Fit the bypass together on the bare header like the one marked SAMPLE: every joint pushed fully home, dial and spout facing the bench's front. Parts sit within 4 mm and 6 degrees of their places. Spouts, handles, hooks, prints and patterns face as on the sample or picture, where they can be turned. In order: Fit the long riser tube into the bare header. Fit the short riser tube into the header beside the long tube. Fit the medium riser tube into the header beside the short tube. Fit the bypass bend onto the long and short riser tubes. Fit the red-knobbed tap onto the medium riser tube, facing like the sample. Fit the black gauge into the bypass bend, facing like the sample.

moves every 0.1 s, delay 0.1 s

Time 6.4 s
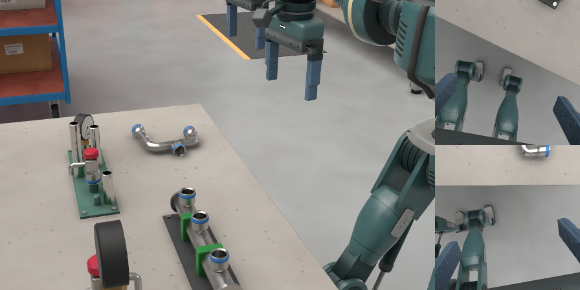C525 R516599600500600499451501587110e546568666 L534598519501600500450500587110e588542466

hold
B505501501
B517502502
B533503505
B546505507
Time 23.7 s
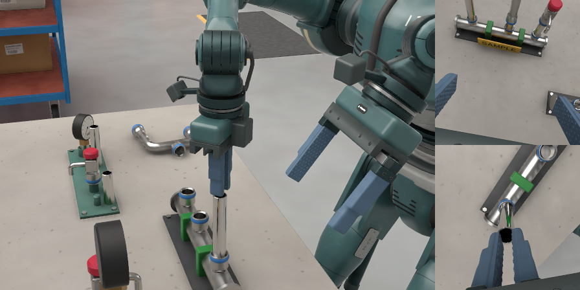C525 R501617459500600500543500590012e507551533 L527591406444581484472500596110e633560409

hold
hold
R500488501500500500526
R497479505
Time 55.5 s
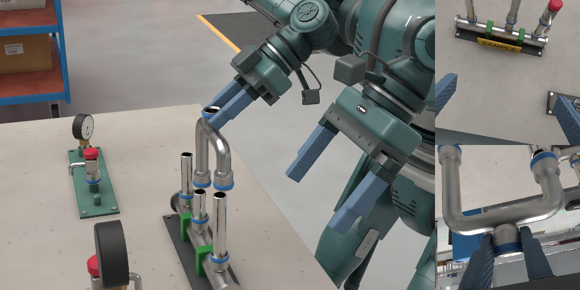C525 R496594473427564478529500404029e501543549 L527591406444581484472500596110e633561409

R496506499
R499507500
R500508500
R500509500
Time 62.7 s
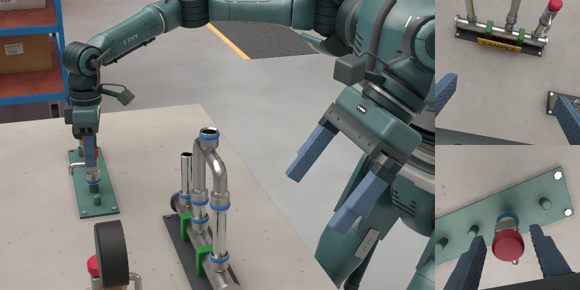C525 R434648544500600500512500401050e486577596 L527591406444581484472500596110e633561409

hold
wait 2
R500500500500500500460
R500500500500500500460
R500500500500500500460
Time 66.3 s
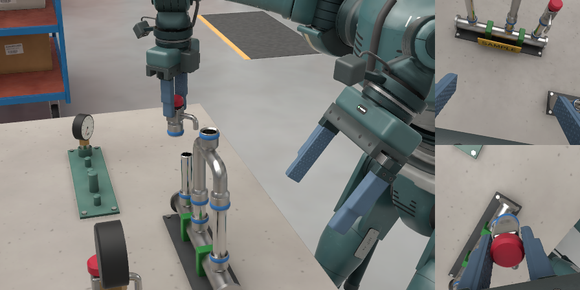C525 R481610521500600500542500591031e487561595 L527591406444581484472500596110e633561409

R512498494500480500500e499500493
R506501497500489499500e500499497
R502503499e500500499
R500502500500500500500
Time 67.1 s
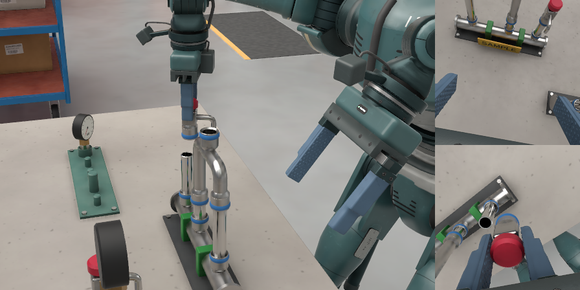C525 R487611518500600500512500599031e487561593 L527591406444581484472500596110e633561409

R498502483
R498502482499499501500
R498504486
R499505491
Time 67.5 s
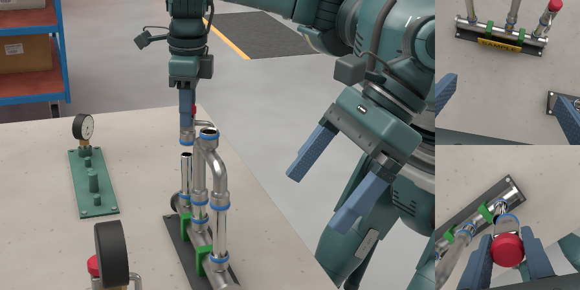C525 R486611511499600500511500599031e486561586 L527591406444581484472500596110e633561409

R499507496
R500508499500498500500
R500508500500492500500
R500509500500485500500
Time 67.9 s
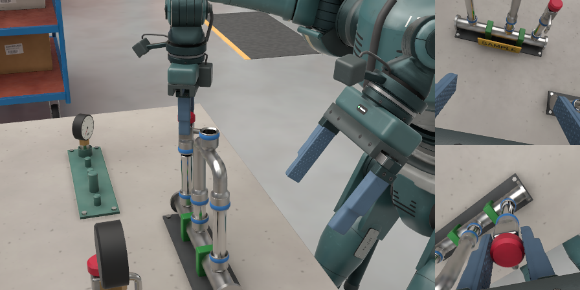C525 R486614509499600499510501599031e486562584 L527591406444581484472500596110e633561409

R499509501500481500500
R499510502500481500500
R499513502500481500500
R499516501500483500500
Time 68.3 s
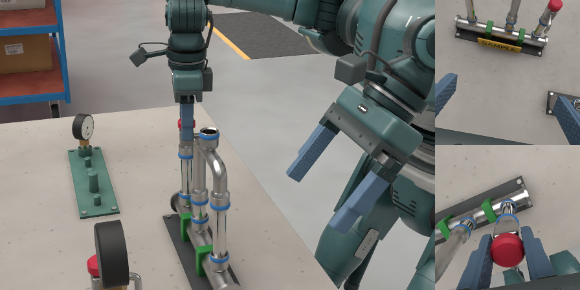C525 R486617509499600498486501599031e486564585 L527591406444581484472500596110e633561409

R499518501501489500500
R500519501
R500520501
R500521501
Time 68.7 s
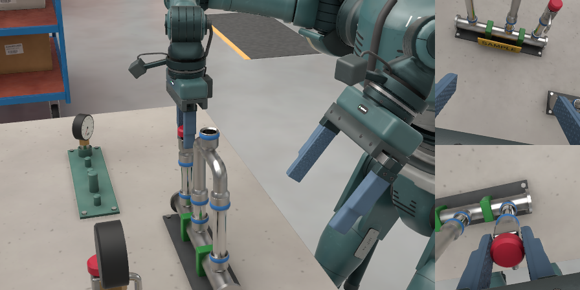C525 R486621509499600498469502595032e485567585 L528591406444581484472500596110e633561409

R500522502
hold
hold
hold
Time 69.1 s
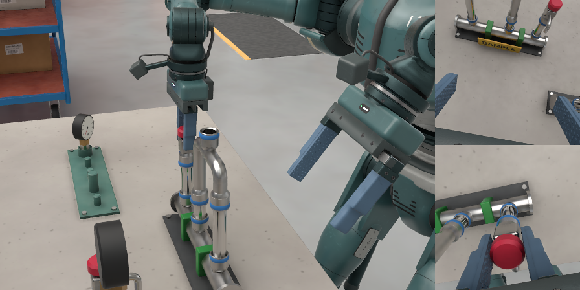C525 R486622509497600497469502595032e485567585 L528591406443581484472500596110e633561409

R500522502
R500523502
R500523502
hold
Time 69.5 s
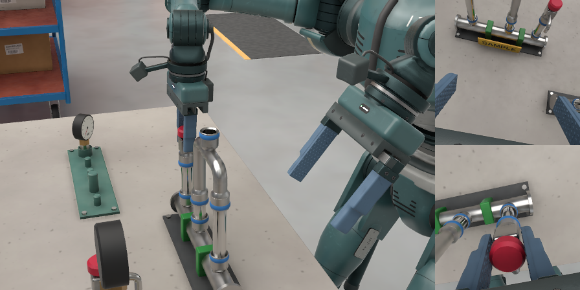C525 R486623509497600498469501595032e485568585 L528591406443581484472500596110e633561409

hold
hold
R500510501501502499500
R500503500500504500500
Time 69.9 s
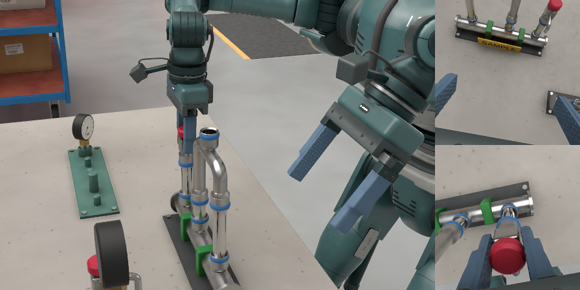C525 R486623509498600497469502595031e485568585 L528591406443581484472500596110e633561409

R500502500
hold
hold
hold
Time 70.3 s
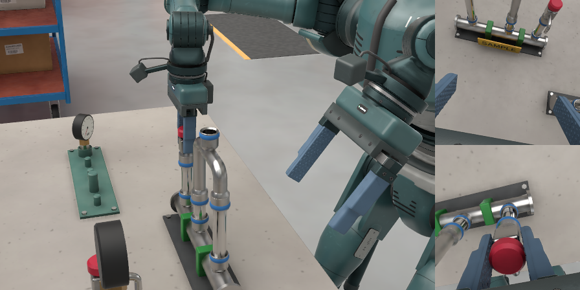C525 R486623509498600497472502596031e485568585 L527591406444581484472500596110e633561409

R500500500500500500500
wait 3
R500500500500500500512
hold
hold
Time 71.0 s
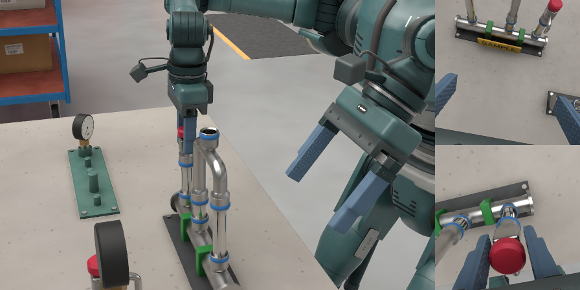C525 R486623509498600497472502596037e485568585 L527591406444581484472500596110e633561409

hold
R500500500
R500492500
R500480500500501500500
R499465501
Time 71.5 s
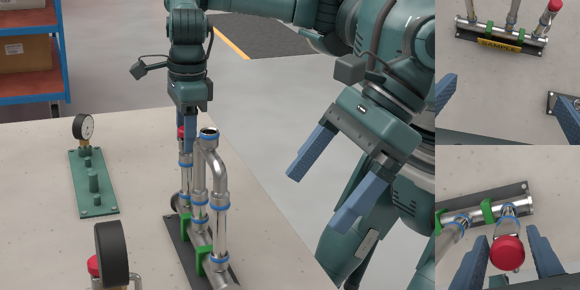C525 R485621509498600497472502596043e485567585 L527591406444581484472500596110e633561409

R497455503500503500500
R489462514500511500500
R478477526500521500500
R470496535500528499500
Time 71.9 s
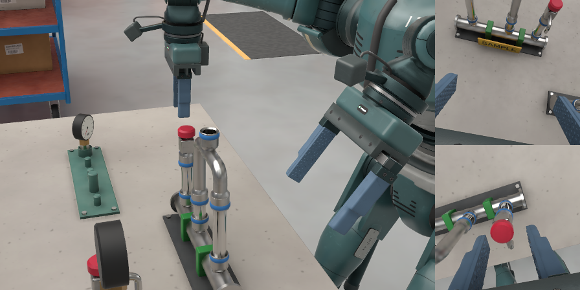C525 R482605513497600497483502599043e487561587 L527591406444581484472500596110e633561409

R468509537500530499500
R468516538500531499500
R468517538500531499500e506507528
R467517538500531499500e507507527
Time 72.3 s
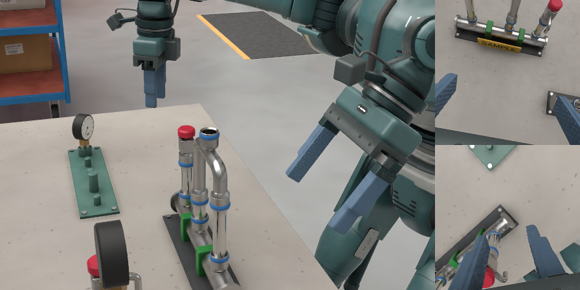C525 R469608529498600498527502596043e488563600 L527591406444581484472500596110e633561409

R467517537500531499500e507507524
R468517538500530500500
R468517538500530500500
R468517537500531500500
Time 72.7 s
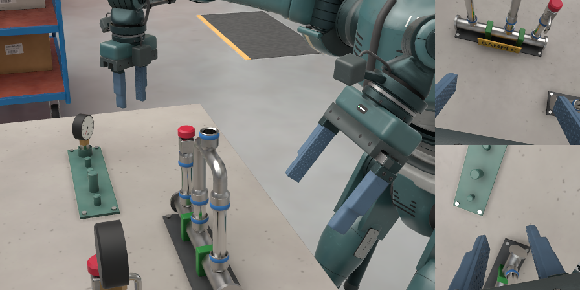C525 R455615545499600499567502574043e491566610 L527591406444581484472500596110e633561409

R467517537500531499500
R467517537500530499500
R467516538500530500500
R468516538501531500500
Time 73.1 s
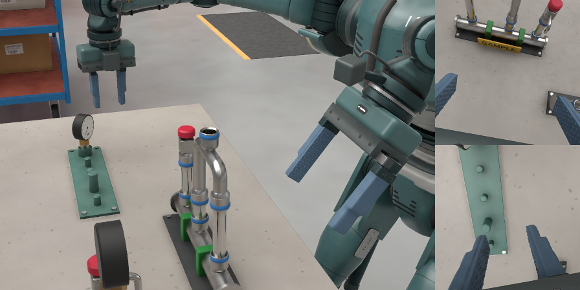C525 R443622559500600499591501542043e493570615 L527591406444581484472500596110e633561409

R468517537501531500500
R467517536500530500500
R468516536500530500500
R473514531500526500500
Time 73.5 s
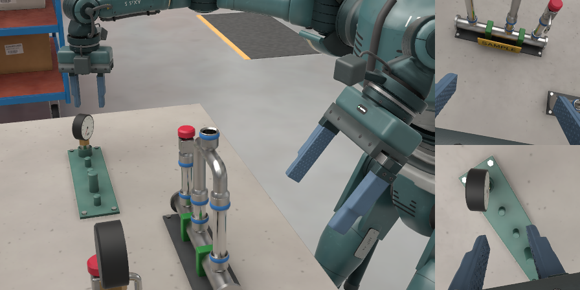C525 R427630577500600500600500493043e493573615 L527591406444581484472500596110e633561409

R480510523500519500500
R488505512500510501500
R496502504501504501500
hold
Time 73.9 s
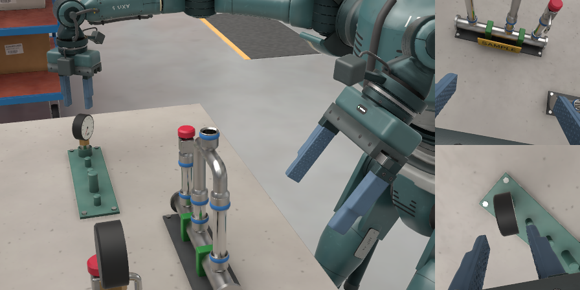C525 R420634586500600499595500469043e491575611 L527591406444581484472500596110e633561409

R500500499
hold
R500500500
R501506502
R502515505
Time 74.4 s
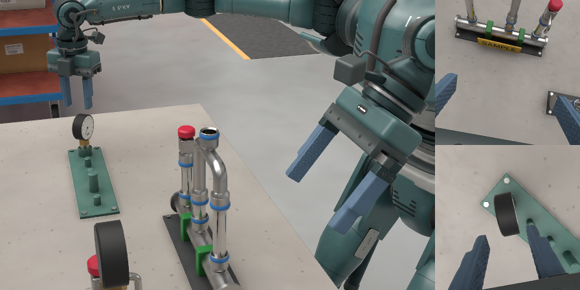C525 R420634586500600500595500469043e491575611 L527591406444581484472500596110e633561409

R503525506
R502532504e500508501
R501531502
R500524500
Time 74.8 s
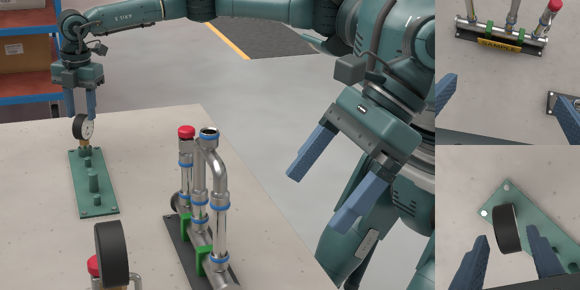C525 R421643588500600500595500469043e491578612 L527591406444581484472500596110e633561409

R500513500
R500505500
hold
hold
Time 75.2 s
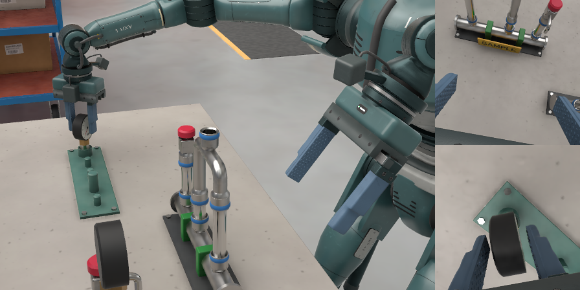C525 R421650588500600500595501469043e491580611 L527591406444581484472500596110e633561409

R500500500500500500460
R500499500500500500460
R500499500500500500460
R500500500
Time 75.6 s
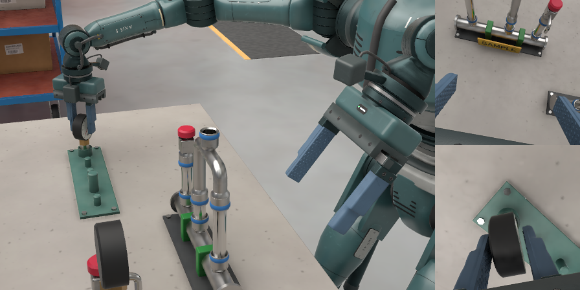C525 R421650588500600500595501469031e491580611 L527591406444581484472500596110e633561409

hold
hold
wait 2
R500488500
R501475498
